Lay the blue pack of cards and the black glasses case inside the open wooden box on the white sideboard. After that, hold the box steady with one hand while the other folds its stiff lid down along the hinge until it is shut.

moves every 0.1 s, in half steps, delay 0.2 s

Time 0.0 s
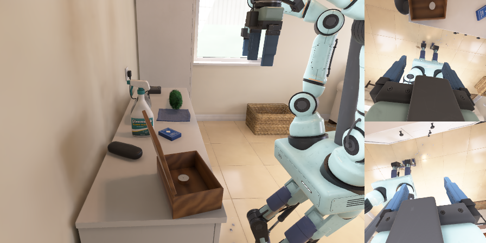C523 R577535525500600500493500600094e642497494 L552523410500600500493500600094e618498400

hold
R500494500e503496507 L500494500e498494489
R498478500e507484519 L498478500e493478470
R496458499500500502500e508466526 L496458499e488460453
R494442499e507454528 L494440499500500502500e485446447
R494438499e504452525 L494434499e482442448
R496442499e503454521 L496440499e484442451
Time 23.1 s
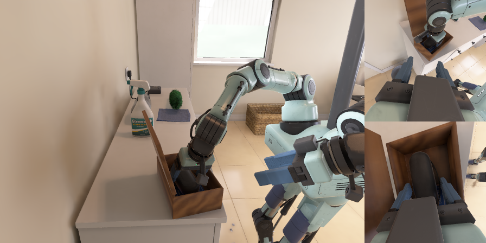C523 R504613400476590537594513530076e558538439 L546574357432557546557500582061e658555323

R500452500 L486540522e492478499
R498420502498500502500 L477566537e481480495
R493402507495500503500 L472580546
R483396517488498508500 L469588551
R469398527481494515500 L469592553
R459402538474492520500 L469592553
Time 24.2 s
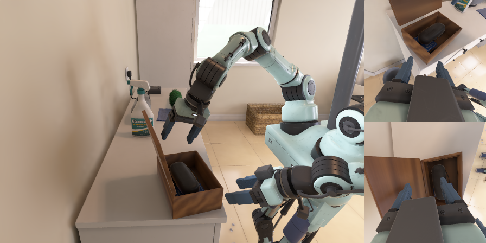C523 R495581408461590517589533531076e562514458 L535604373433557547557500582061e642551318

R453450514468488523500
R457460503468490523503
R463480492472490522500
R468496484477492516500
R480504484486494510500
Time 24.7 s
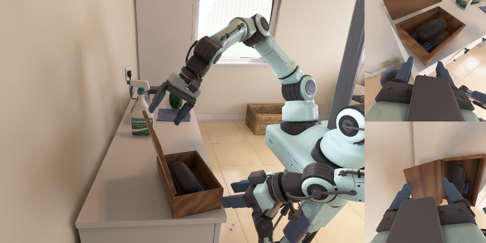C523 R485566413445583491579556527083e565504475 L534609376432557546557500582061e637550318

R491502492493498505500
hold
hold
hold
R490514496 L486514510
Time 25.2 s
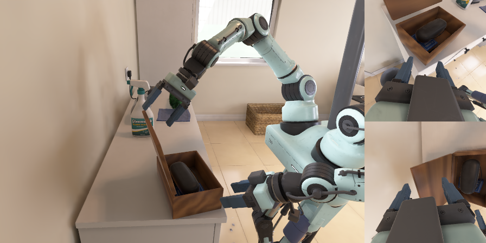C523 R481565411439577480573564523083e565504478 L534609376432557546557500582061e637550318

R481526493 L472526520
R473536491 L463532526
R473534491 L463530524
R477528494 L475522518
R483522495 L484516513500500500488
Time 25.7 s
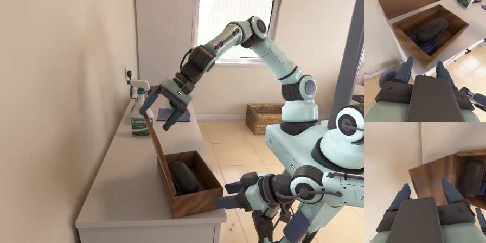C523 R477570410439577480573564523083e563506476 L529613379433557547557500582061e632556317

R489514496
R494508497500500500490
R506500501
R515492507500500500490 L496500501500500500497
R527488511500500502500 L496500501500500500509
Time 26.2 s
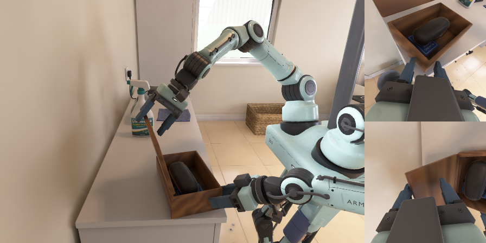C523 R475573409439577481573564523073e560510474 L526615381433557547557500582050e628562317

R534488512499500506490
R542488515497500508500 L498500502
R546490516496500510492e534458524
R550490517496500510500 L497500504
R548496516498500510493
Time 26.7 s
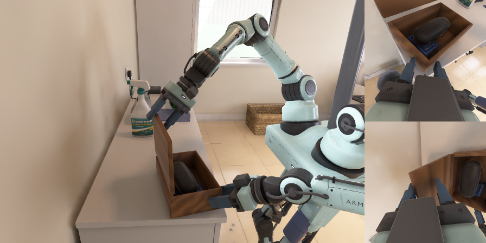C523 R481571411436574480571567522045e564504477 L526615381433557547557500582049e628563317

R543508509499498508500e547460486
R534512506499498506500e558460455
R525508506499500504500e568460433
R525516506500500500500e571468417 L500500502500500500500
R523516510500502500500e577476404
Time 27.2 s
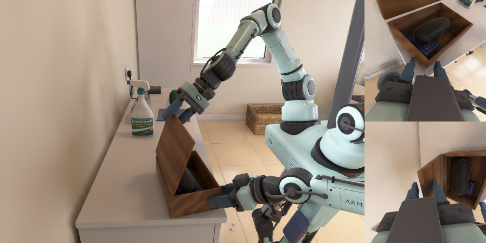C523 R491572414432570478566572522038e574495477 L526615382432557546557500582049e627563317

R520504512499502506494e590486392
R522494514496502511500
R532496516496502513496
R543512520496502513500e611538363
R549524521495502515500e599554371 L498500502
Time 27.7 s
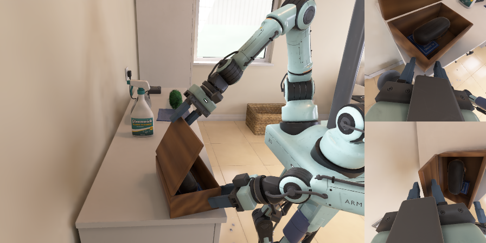C523 R496574416430567477564574520028e592490456 L526615382432557546556500583049e628564317

R551536521495500517500e582562390
R549546521495500517500e560562411
R543554520498500514500e537552437
R540560517e515540458
R534564514e501532470 L498500502
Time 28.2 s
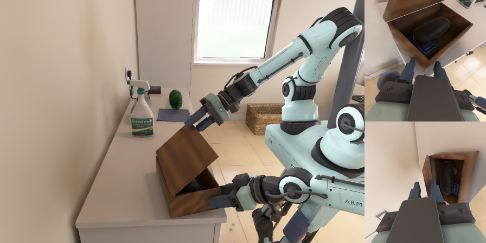C523 R507580420422558475555582517028e612501430 L526615382432557546556500583049e627563317

R531566511e495534469
R525564508e494540466
R519558507e496544467
R513550506
R510542504
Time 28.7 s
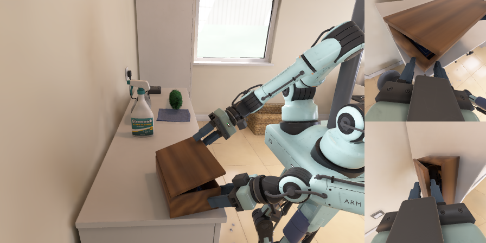C523 R514593422421556475553583517028e613510421 L526615382432557546556500583049e627563317

R504532501
R502524500 L498500502
R500516500e486504498
R500510500e485496504
R500508500e487494506
